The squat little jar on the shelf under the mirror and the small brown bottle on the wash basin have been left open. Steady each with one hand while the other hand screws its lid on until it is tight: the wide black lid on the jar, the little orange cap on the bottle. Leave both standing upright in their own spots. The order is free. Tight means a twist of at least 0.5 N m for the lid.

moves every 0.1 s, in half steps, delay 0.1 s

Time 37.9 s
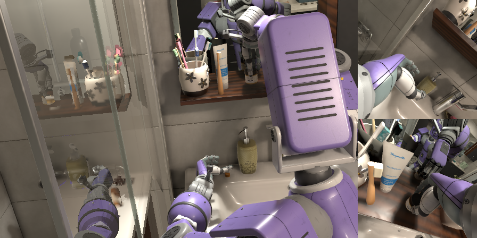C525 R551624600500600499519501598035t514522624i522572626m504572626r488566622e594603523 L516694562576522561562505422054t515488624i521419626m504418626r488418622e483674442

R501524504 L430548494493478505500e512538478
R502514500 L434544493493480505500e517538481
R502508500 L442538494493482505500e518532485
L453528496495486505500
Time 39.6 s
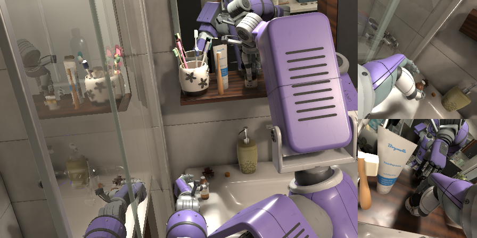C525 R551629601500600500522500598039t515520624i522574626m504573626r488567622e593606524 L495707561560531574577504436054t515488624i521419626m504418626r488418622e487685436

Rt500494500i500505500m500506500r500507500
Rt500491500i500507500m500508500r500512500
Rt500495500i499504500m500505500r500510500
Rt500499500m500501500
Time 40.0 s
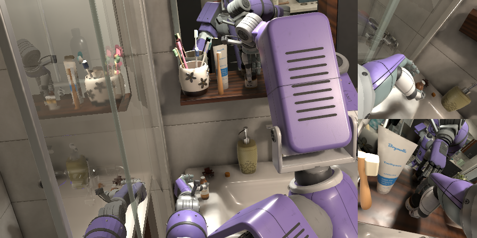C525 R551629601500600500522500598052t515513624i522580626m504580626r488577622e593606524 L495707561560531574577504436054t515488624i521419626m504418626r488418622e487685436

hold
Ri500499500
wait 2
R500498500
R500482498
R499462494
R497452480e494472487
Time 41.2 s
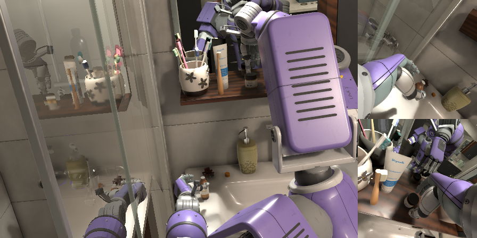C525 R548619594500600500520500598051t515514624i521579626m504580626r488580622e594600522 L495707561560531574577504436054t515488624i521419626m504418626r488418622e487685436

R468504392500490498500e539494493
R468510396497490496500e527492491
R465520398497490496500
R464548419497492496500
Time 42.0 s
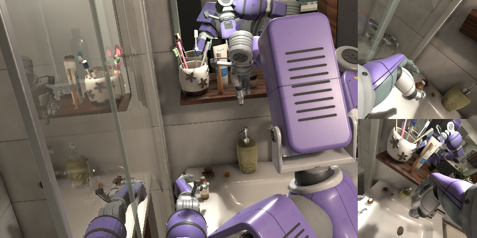C525 R536631560504600501508499600051t515514624i521579626m504580626r488580622e604604523 L495707561560531574577504436054t515488624i521419626m504418626r488418622e487685436

R474606515500494500500e488532514
R476608514500494500500
R476608514500494500500
R474604516500494500500
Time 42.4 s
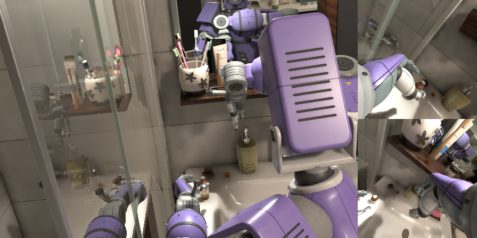C525 R530656562505600500503500600051t515514624i521579626m504580626r488580622e602611526 L495707561560531574577504436054t515488624i521419626m504418626r488418622e487685436

R475606518500494498500
R477604522e469534511
R479602530500496500500
R481596542
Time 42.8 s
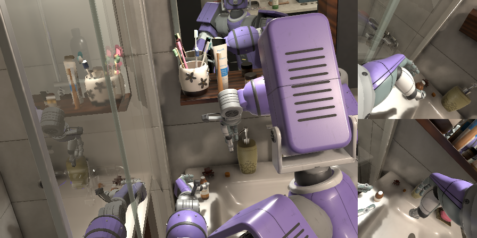C525 R525676565507600500500500600051t515514624i521579626m504580626r488580622e596619528 L495707561560531574577504436054t515488624i521419626m504418626r488418622e487685436

R483594558502496500500
R488582573
R494570584e458540501
R498560594e451540498
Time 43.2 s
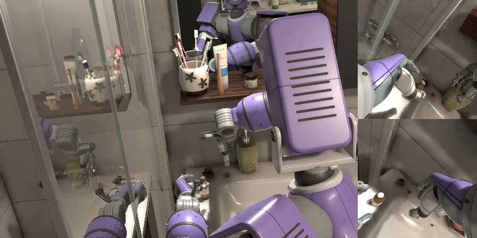C525 R521697577507600500497500600051t515514624i521579626m504580626r488580622e588629530 L495707561560531574577504436054t515488624i521419626m504418626r488418622e487685436

R500550595e446542495
R499540579
R500526559
R499512531
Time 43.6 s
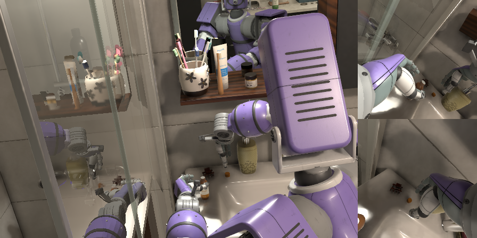C525 R521709595507600500497501600051t515514624i521579626m504580626r488580622e577637529 L495707561560531574577504436054t515488624i521419626m504418626r488418622e487685436

hold
hold
R500498502
hold
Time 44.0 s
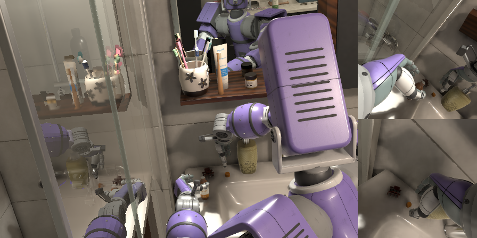C525 R520710599507600500497500600051t515514624i521579626m504580626r488580622e574640528 L495707561560531574577504436054t515488624i521419626m504418626r488418622e487685436

R500502500500498500500 L500502500
R500518498498498500500e512546502 L502518500498500498500e500514500
R500538498498500498500e521596505 L502536500e502540500
R506550499e523624502 L502548500e502562498
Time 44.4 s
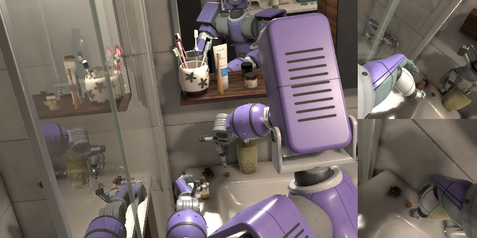C525 R520711599507600500496500600051t515514624i521579626m504580626r488580622e575643528 L495708561560531574577504436054t515488624i521419626m504418626r488418622e487686436

R502538502e516618497 L500536502e502562498
R501514504502500502500e507596491 L498516500502500502500e502542498
R501498504502500502500e496566487 L498500500e502518500
Re494532491 Le502502500
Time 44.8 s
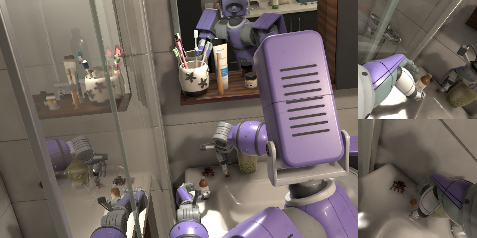C525 R520719599507600500496501600051t515514624i521579626m504580626r488580622e578666528 L495716561560531574577503436054t515488624i521419626m504418626r488418622e488697435

L500498502
L500502500
hold
R502504502t500504500i500496500m500495500r500496500 L500504502t500496500i500504500m500504500r500504500
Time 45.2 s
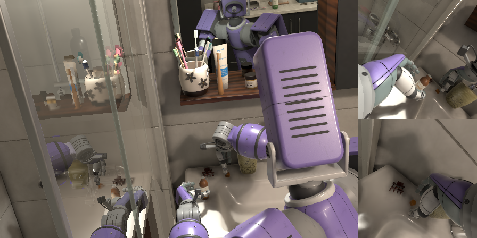C525 R520719599507600500496500600051t515514624i521579626m504580626r488580622e577670526 L495715561560531574577504436054t515488624i521419626m504418626r488418622e488698435

R505516507t500510500i500490500m500490500r500490500 L504506513500502500500t501493500m500502500
R508528511t500506499i500496499m500498499r500493500 L508510523t500499500i500501500r500501500
R508534513t499500500i500498500m500498500r500497500 L509512531500502502500t500496500i500503500m500502500r500501500
R508534511t500502500i500497500m500496500r500497500 L511512531500502500500t500501500i500501500
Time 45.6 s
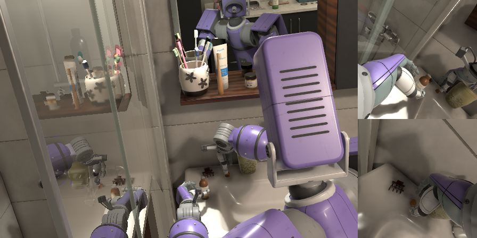C525 R521721600507600500496500600039t515519625i521573626m504574626r488574622e577671526 L495716562560531574576504436047t515483624i521422626m504421626r488422622e488695438

R505532507m500495500 L511510527500502500500
R503524506t500505500m500495500 L507508519t500501500
Rt500507499i500495499m500497499
R500504500t501520495i499488497m501494498 L501500504
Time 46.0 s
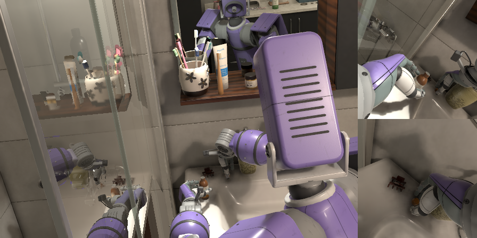C525 R523728602507600500496500600032t515522624i521569626m504570625r488570622e575673525 L498719569561531573575504435046t515484624i521423626m504422626r488422622e490687446

Rt500501500i500501500m501500500
R500500500i500504501m500502501
Rt499490502i500507501
Rt500495501
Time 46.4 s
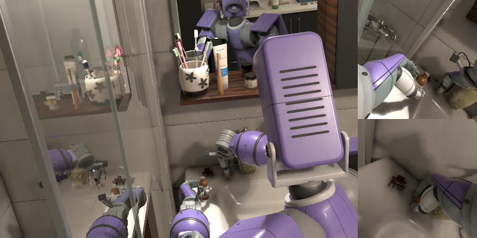C525 R523728602507600500496500600023t515529624i521566625m504568625r488569622e575673525 L498719569561531573576504435046t515484624i521423626m504423626r488422622e490686447

Rt500503500i500497500m500496500r500495500 Lt500496500i500505500m500505500r500504500
Rt500510500i500490500m500490500r500494500 Lt500495500i500506500m500506500r500505500
Rt501507499i500497500m500498499 Lt500495500i500506500m500506500r500505500
Rt502519494i500491497m500495497r500495500 Lt500496500i500506500m500506500r500505500
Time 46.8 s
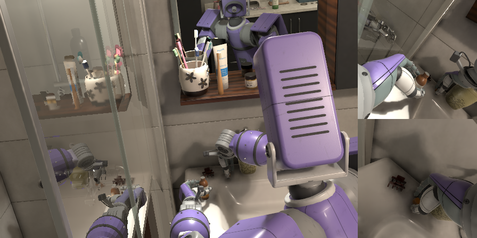C525 R523728602507600500496500600022t515528624i521566625m504565626r488566622e575673525 L498719569561531573576504435039t515481624i521427626m504426626r488425622e490686447

Rt503530487i499485494m501491496r500495500 Lt500496500i500506500m500506500r500505500
Rt504533484i499480492m501486495 Lt500496500i500506500m500506500r500505500
Rt503529486 Lt500495500i500506500m500506500r500505500
Rm501485493 Lt500497499i500503499m500502499r500506500
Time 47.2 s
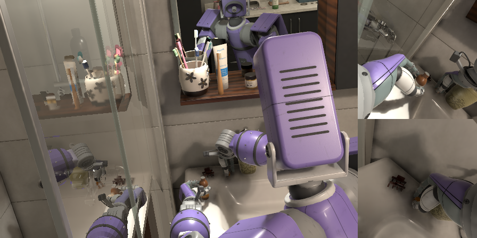C525 R523728602507600500496500600010t516538622i521562624m504564625r488560622e575673525 L498719569561531573576504435029t515477625i521433626m504433626r488431622e490686447

Rt502527487m501485494 Lt501481495i499510496m500505497r500507500
Rt500520492i500486495m500488495 Lt503467488i499518493m501508496
Rt500518493i500488496 Lt504460484i499522492m501511496
Lt504462484i499522492m501511496r500506498
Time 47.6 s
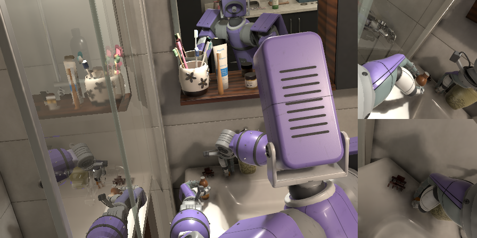C525 R523728602507600500496500600010t517537623i521561624m504564625r488559622e575673525 L498719569561531573576504435026t515476624i521435625m504435625r488438622e490686447

Rt500519492 Li499523491m500512495r501507497
Rt500521491i499488496m502488495r500498500
hold
Lr500504499
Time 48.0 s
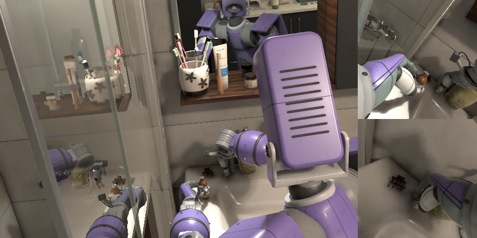C525 R523728602507600500496500600009t516537623i522560624m503563625r488559622e575673525 L498719569561531573576504435025t517474624i521434625m504435625r488439621e490686447

hold
hold
R492482491 L502502500500500502500
R485460482500498500500 L502502500501500504500t501463484i499524491r501505498
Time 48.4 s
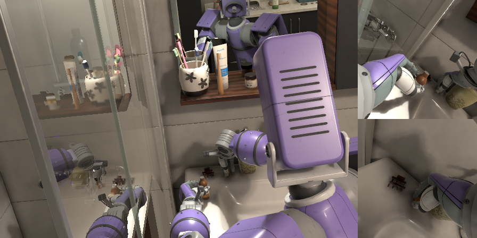C525 R523728602507600500496500600010t516537623i522559624m504563625r488557622e575673525 L498719569561531573576504435025t517474624i521434625m503435625r487439621e490686447

R479444473500492500500 L502502500499500506500
R476444467500484500500t500523490i498488495m500486494 L502502500
R476454466500474500500t501526488i498486494m500485494
R479466469498466500500t501529486i498484493m501484493
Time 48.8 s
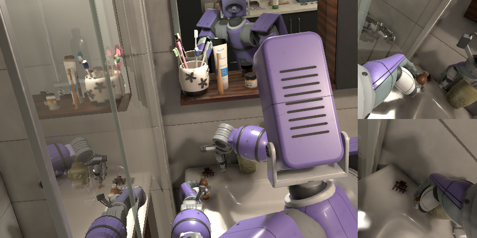C525 R519719597507600501491499600009t516537623i522559624m504563625r488557622e578671526 L498719569560533573575507435025t517474624i519434625m503435625r488439621e491687447

R481474471498462498500t502531485i499483493m502484493
R479474471500462500500e527490506
R479474471500462500500t502530485
R481474471498462500500t502529486i498485494
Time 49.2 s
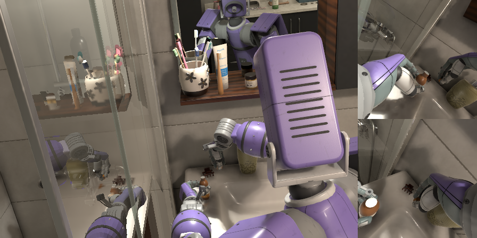C525 R515713591507600503469500595009t516537623i522558624m504564626r488557622e584670527 L498719569560533573575507435025t516474624i519434625m503435625r488439621e491687447

R481476471498462500500t501527488i497487495 Lt500463484m501511496r500504499
R481474471500462500500t502524489i498492496
R481474471500462500500t503523490i498493497m500483492
R479474471498462500500t504521491i499494497m500485493
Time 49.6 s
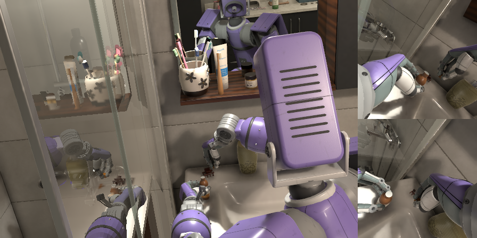C525 R510707585506600505441500581007t513538623i521555623m504565626r488557622e588669528 L498719569560533573575507435025t516474624i519434625m504435625r488439621e491687447

R479480469498462500500t503516494i499496499m501484493 L500504500
R479484469498464500500
R479492469500466500500
R479498469500468500500t502518493i499493497m502484493r500498500
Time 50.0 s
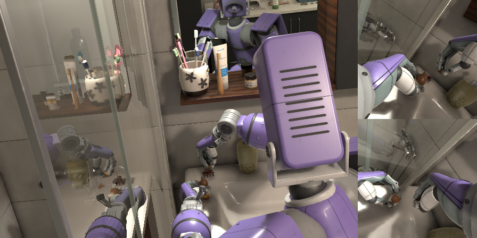C525 R506702578505600506422500563008t514537623i521557624m503564626r488557622e589668528 L498719569560533573575507435025t516474624i519434625m504435625r487439621e491687447

R479504469498470500500 Lt499463485i501524491
R479506471498472500500
R482508475500476500500t502516495i500497499m501485494
R485506480500482500500
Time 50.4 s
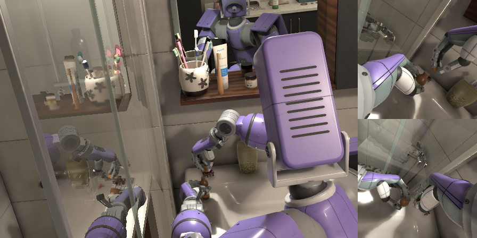C525 R501702572503600506410500544008t514537623i521556623m504564626r488555622e588668528 L498719569560533573575506435025t516475624i522434625m504435625r487439622e491687447

R492504487498490500500t502517494
R497500496t502516494
Rt501515495
Rt501513495i499498499
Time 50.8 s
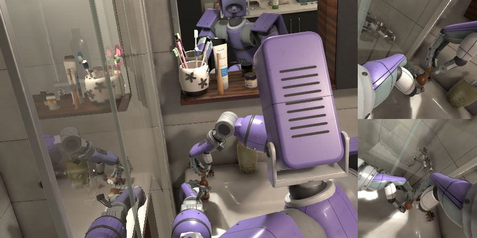C525 R499703569503600506407500536008t515537624i521556624m504564626r488555622e587669528 L498719569560533573575506435025t516475624i522435625m504435625r488439622e491687447

Ri499499500m501486494
Rt501513496
R500502500502500502500
R500506498507500503500
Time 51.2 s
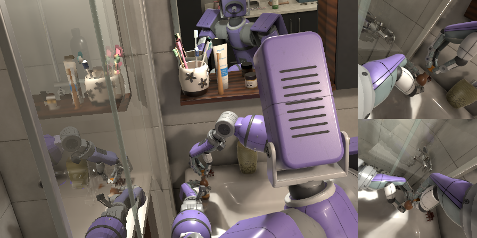C525 R499703569503600506407500536009t515536624i521557624m504564626r488555622e587669528 L498719569560533573575506435025t516475624i522435625m504435625r488439622e491687447

R501510496511500504500e522504500
R501510494511500506500
R501510496509500505500m501487494 Lt499463484i498523491r501506498
R502508498t501512496
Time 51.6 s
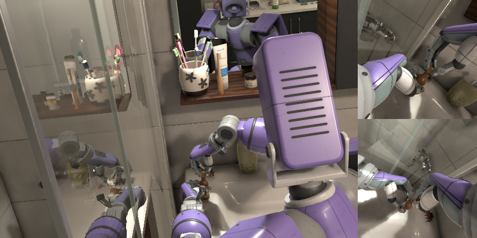C525 R499705568500599513407495536009t515536624i521557624m504564626r488555622e591670528 L498719569560533573575506435025t516475624i522435625m504435625r488439622e491688446

R500508500
R500506500
hold
R500504500
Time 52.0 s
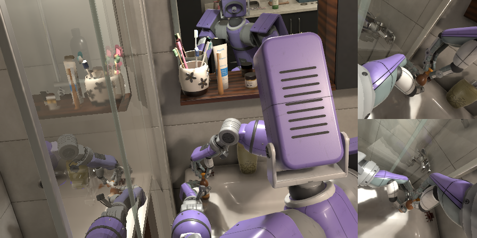C525 R500706568499599514407494536009t515536624i521557624m504564626r488555622e592671528 L498719569560533573575506435025t515475624i521434625m504435625r488439622e491688446

hold
R500506502
R500500500t501515494i499498499m501486493 L500500500
R500500500
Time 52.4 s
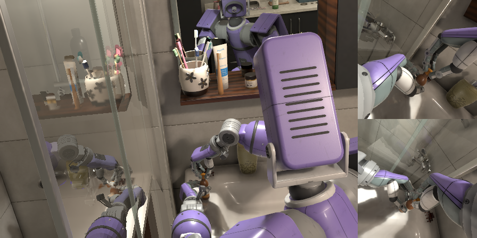C525 R500706568499599514407494536009t515536624i521557624m504564626r488555622e592671528 L498719569560533573575506435025t515475624i521434625m504435625r488439622e491688446

Rt501515495m501486494
Rm501488495
hold
Rm501486494
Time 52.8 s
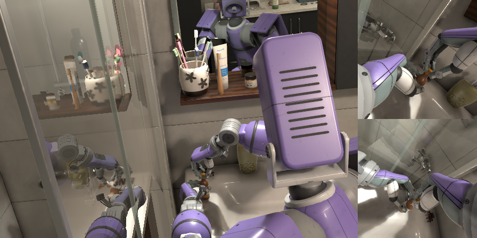C525 R500706568499599514407494536009t515536624i521557624m504563626r488555622e592671528 L498719569560533573575506435025t515475624i521434625m504435625r488439622e491688446

Rt502518493i499496499m501484492
R498498500
hold
R498498498m501485493
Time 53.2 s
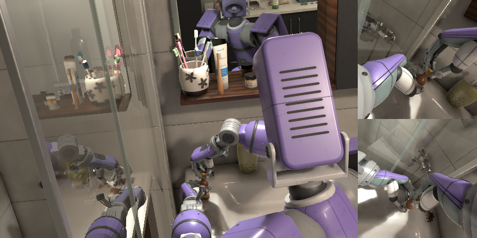C525 R500706568499599514407494536009t515536624i521557624m504563626r488555622e592671528 L498719569560533573575506435025t515475624i521435625m504435625r488439622e491688446

hold
R498502500
R500504500
R500504500
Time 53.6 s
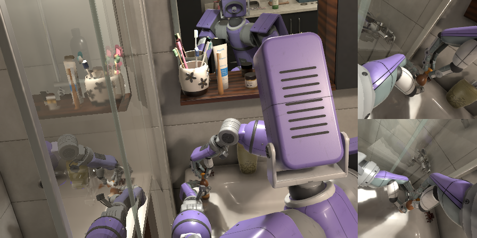C525 R499706568499599514407494536008t516537624i521557624m504563626r488555622e591671528 L498719569560533573575506435025t515475624i521435625m504435625r488439622e491688446

R500504500
R500506500
R500508500t500517494i500497499m501486494
R500500500
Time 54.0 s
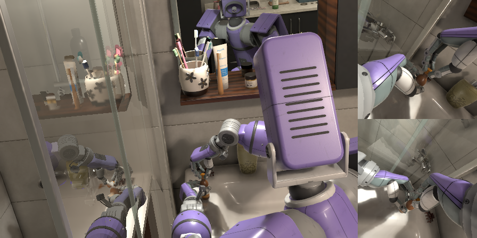C525 R499706568499599514407494536008t516537624i521557624m504563626r488555622e591671528 L498719569560533573575506435025t515475624i521435625m504435625r488439622e491688446

R500500500500500500500
Rm501484492
hold
hold
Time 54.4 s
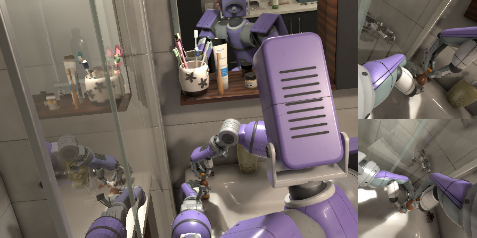C525 R499706568499599515407493536008t515536624i521557624m504564626r488555622e592671528 L498719569560533573575506435025t515475624i521435625m504435625r488439622e491688446

hold
Rm501487494
hold
hold
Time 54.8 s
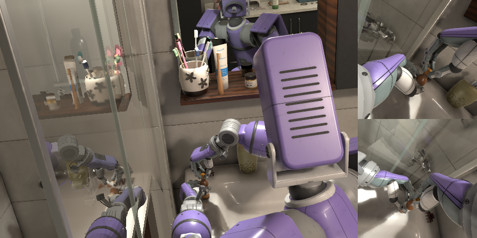C525 R499706568499599514407493536009t515536624i521557624m504564626r488555622e592671528 L498719569560533573575506435025t515475624i521435625m504435625r488439622e491688446

R500502498t501516494i499498499m501484493
hold
Rm501485493
R500502498m501484492
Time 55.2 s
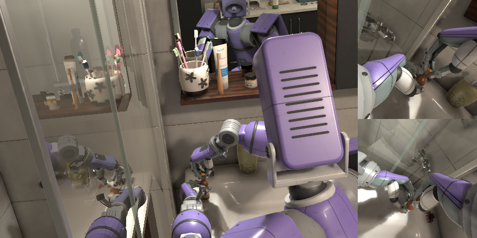C525 R499706567499599515407493536009t515537624i521557624m504564626r488555622e592671527 L498719569560533573575506435025t515475624i521435625m504435625r488439622e491688446

Rt501517493i499497499m501483492
R500504500t501518493i499496499
R500504502t501519493
R500506502t501520492i499495498
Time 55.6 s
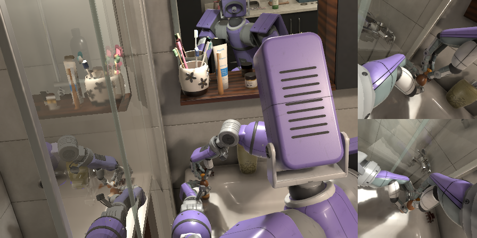C525 R499707567499599515407493536008t516537624i521557624m504563626r488555622e592671527 L498719569560533573575506435025t515475624i521435625m504435625r488439622e491688446

Rt501519492i499495498m501484492
R500506500m501485493 Lt501463484
R500508500t500519493m501483492
R500508502t500520492m501482491
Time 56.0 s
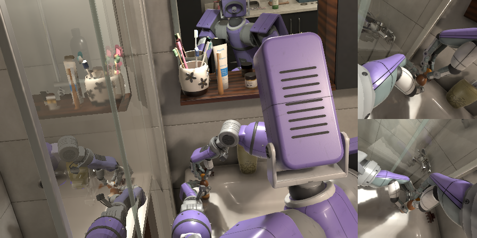C525 R499707567498599515407493536008t516537623i521557624m504564626r488555622e592671527 L498719569560533573575506435025t515475624i521435625m504435625r488439622e491688446

R500500500t500521492i499494498
hold
hold
hold
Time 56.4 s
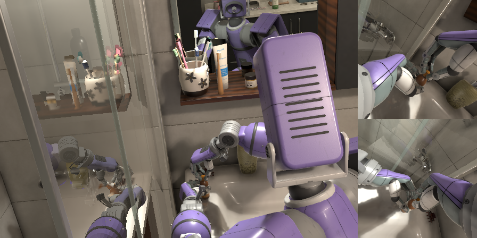C525 R499708567499599514407494536008t515537624i521557624m504564625r488555622e592671527 L498719569560533573575506435025t515475624i521435625m504435625r488439622e491688446

hold
hold
R502504502t500520492i500496499m501485493
R502506502t500518492i500497499
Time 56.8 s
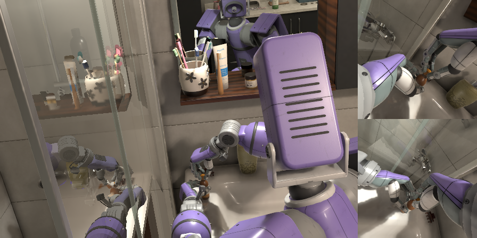C525 R499707567499599514407493536008t515537624i521557624m504563625r488555622e592671527 L498719569560533573575506435025t515475624i521435625m504435625r488439622e491688446

R500506502
R500504500t500516494i499498499m501486494
R498502500500508500500t500517494i499497499m501483492
R498502500500518500500t500520492i499495498m501482491
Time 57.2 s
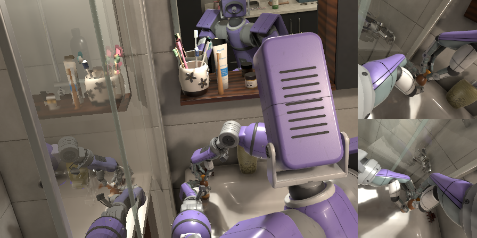C525 R499708567499599514407493536008t515537623i521557624m504564625r488555622e592672527 L498719569560533573575506435025t515475624i521435625m504435625r488439622e491688446

R496500501500528500500
R496500501500536500500
R496500501500538500500i499496499m502483492
R496500501502540500500
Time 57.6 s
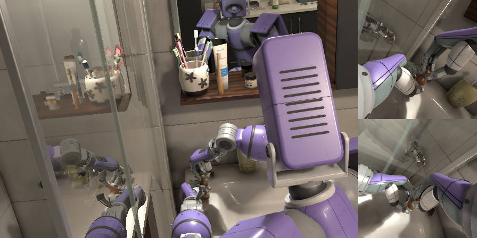C525 R499708568502599514417494555008t515537624i521556624m503563625r488555622e590673527 L498719569560533573575506435025t515475624i521435625m504435625r488439622e491688446

R496502501502540500500
R496502501500540500500
R496502501500538500500t499519493
R496500503500538500500t500517494i500498499m502484493
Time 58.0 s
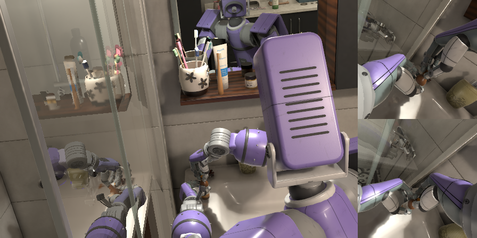C525 R498708568505599513436493576008t515537624i521556624m503563625r488555622e585674526 L498719569560533573575506435025t515475624i521435625m504435625r488439622e491688446

R496500503500538498500
R496502503500540498500i500499500m502485494
R496502503502540500500t500517494m501484493
R498502502502538500500e463494494
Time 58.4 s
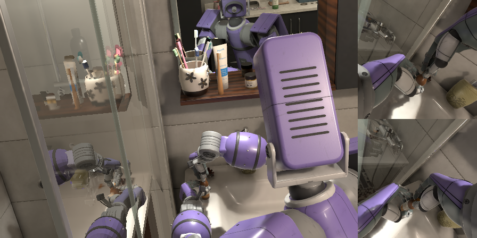C525 R498708568509599511460494591009t514536624i521556624m504564626r488555622e577675525 L498719569560533573575506435025t515475624i521435625m504435625r488439622e491688446

R498502502500538500500t501515494i499500500m500486494
R496502503500540500500t501514495m501487494
R496502503500540498500
R498500502500538498500m502485493
